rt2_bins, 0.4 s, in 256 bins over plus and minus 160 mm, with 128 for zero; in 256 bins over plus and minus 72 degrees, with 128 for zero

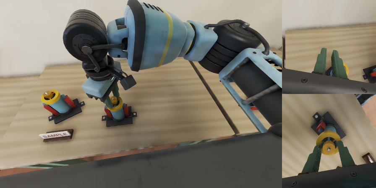R 398 56 142, 0 0 -100, -88 47 0, 37. L 477 369 257, 75 -36 -55, -43 -90 0, 13. Base. Head -8 54. Camera 184 -11 447, 58 -9 -81, -15 -99 0

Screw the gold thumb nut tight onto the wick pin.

0 128 128 127 128 128 94 218 128 128 128 128 128 128 225 128 128 128 128 128
